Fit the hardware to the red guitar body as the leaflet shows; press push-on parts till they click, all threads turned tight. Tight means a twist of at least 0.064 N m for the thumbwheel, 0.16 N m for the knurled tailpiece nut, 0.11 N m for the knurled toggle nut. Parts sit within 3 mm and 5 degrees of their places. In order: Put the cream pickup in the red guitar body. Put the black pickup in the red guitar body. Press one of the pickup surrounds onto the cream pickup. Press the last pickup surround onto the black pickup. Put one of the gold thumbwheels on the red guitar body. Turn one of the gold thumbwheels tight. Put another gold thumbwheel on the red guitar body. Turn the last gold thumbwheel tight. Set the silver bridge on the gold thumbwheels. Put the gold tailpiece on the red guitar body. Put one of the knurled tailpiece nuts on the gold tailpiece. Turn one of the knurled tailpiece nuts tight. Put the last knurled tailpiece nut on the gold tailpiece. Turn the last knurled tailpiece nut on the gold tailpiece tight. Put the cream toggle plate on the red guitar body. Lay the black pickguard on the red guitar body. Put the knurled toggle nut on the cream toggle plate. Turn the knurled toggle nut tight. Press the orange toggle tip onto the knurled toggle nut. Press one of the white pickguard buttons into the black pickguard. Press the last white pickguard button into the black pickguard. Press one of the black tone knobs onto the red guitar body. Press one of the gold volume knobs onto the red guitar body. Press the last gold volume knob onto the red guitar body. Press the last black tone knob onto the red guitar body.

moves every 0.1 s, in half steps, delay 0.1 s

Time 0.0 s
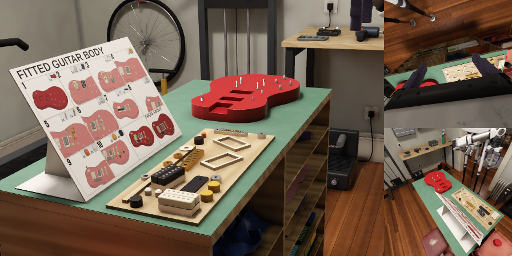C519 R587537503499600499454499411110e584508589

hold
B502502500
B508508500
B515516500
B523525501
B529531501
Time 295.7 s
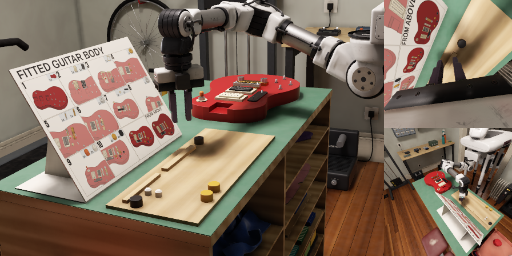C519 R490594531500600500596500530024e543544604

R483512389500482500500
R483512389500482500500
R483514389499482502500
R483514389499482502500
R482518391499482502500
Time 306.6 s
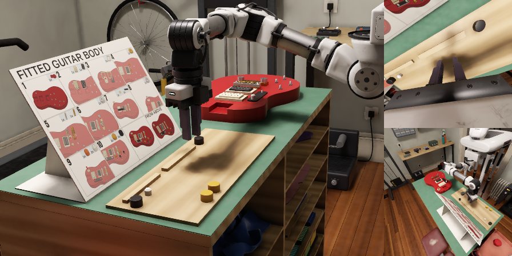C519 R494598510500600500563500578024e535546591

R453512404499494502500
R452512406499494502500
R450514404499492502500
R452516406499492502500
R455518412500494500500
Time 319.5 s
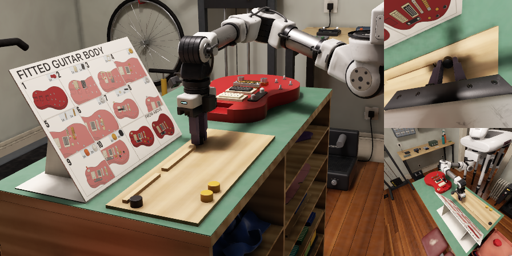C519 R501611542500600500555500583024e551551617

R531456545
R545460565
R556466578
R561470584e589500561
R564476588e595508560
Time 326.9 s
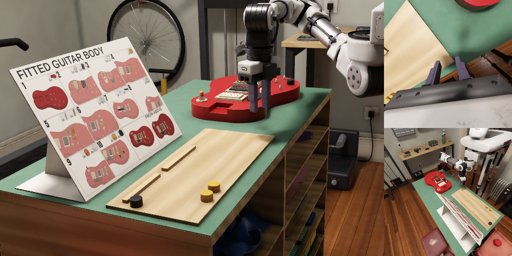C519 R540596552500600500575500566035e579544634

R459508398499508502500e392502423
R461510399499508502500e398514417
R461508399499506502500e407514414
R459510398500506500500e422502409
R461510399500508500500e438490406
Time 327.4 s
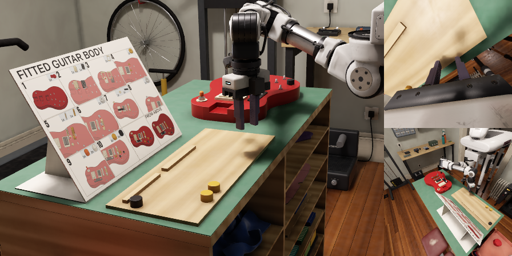C519 R529598525500600500579500561035e549546613

R461510399499508502500e446492404
R459510398499508502500e450496404
R458512400499508502500e457500401
R458512400499508502500e463504403
R459514401499508502500e470508402
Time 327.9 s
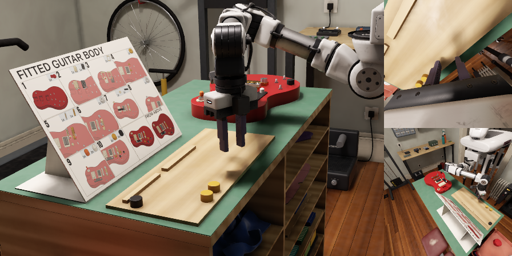C519 R517601495500600500584500554035e532545582

R463514407499506502500e476512408
R465516418499506502500
R473516440
R482516461499504502500
R490510482
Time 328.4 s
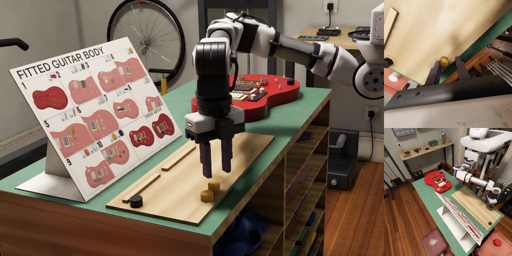C519 R509605474500600500587500550035e528549562

hold
hold
hold
R498510499
R498522499
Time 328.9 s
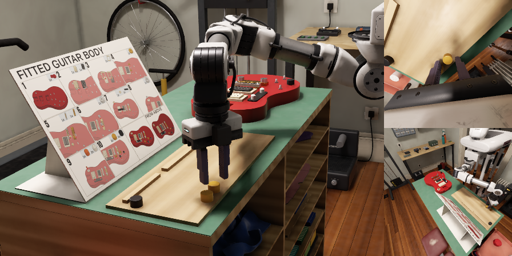C519 R508606473499600500587501549035e528549562

R500526500
R502520501
hold
hold
hold
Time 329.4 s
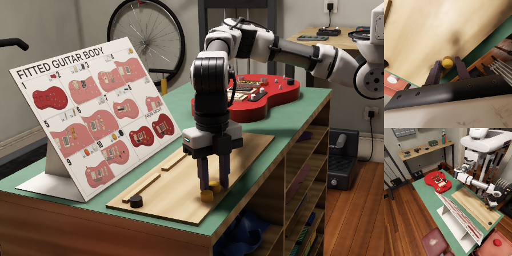C519 R508611473499600500587501549035e527551562

R498500499500500500480
hold
R500502500
hold
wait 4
R504482512
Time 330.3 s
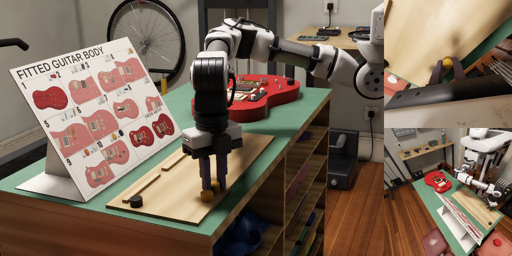C519 R508611473499600500587501549024e527551562

R510464527
R518458555
R529462580
R534468598
R537474604e533486604
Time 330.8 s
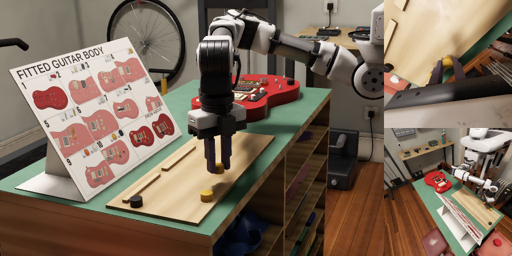C519 R512603484499600499587501549024e530546573

R538480607e538494607
R538482607
R538484607
R540488608
R540490608e566512600
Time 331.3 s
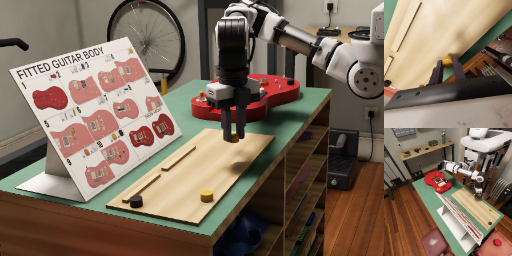C519 R523597514499600500587501549024e545542605

R540490608
R540490608499500497500
R538492607
R538494607e592532584
R540494608e596540577
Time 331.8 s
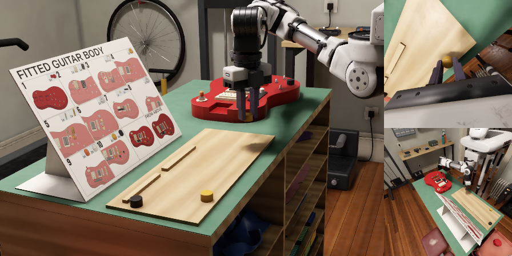C519 R533595540499600499587501549024e562547625

R539494610e603542569
R539496610e621524559
R537498609e638502546
R538498607e649488532
R538496607e642498520
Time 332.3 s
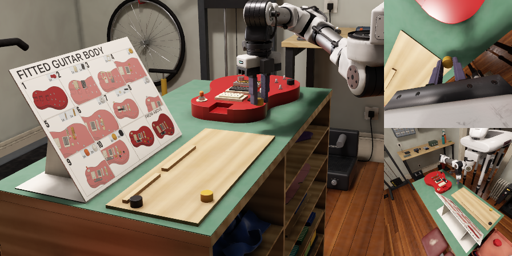C519 R544594571500600500587500549024e601553644

R540498608e640502508
R537500609e636496496
R538500607502500501500e626496485
R538502607e615496476
R538504607e603500473
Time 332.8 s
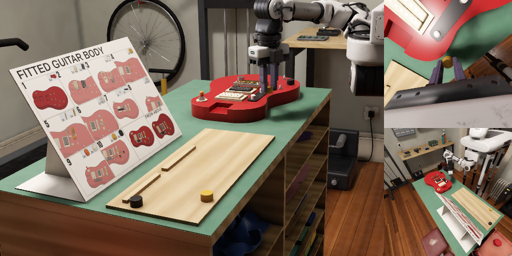C519 R554594600499600500587501549024e636553642

R538504607e585508475
R538504607e572496469
R535508601e561498472
R531510591
R524514568
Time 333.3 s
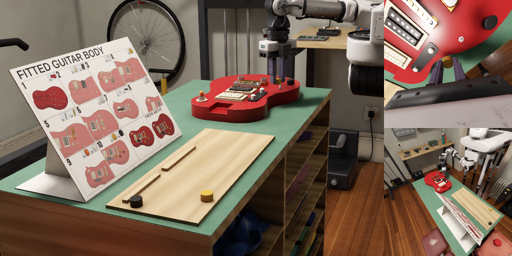C519 R564595625500600500587500549024e652554636

R515514544
R506508520
hold
hold
R500500500
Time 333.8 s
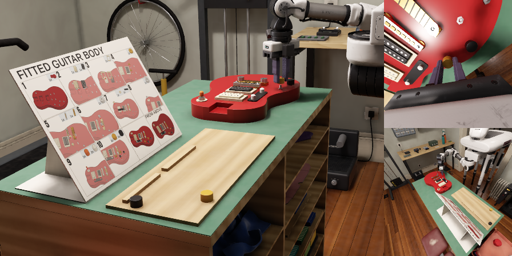C519 R567598636500600501587500549024e656557634

hold
R500504500
R500508500
R500508500
R500506500
R500506500
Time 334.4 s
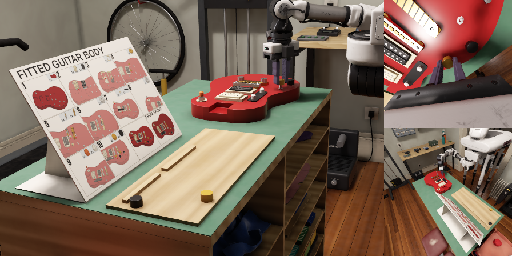C519 R567599636500600501587500549024e657558634

R500506500
hold
hold
hold
R498506499
R498510499
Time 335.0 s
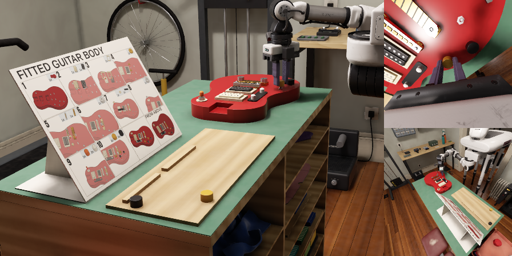C519 R567600636500600501587500549024e657558634

R500514500
R500514500
R500512500
R500516500
hold
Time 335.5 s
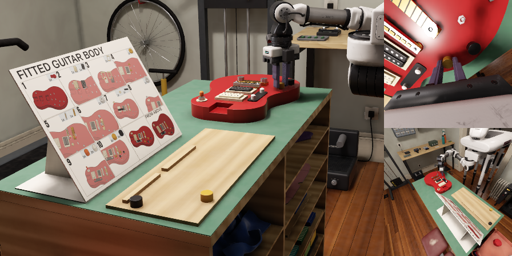C519 R567602636499600501587500549024e657559635

hold
R499508502
R499504502500500500510
R499502502500500500507
hold
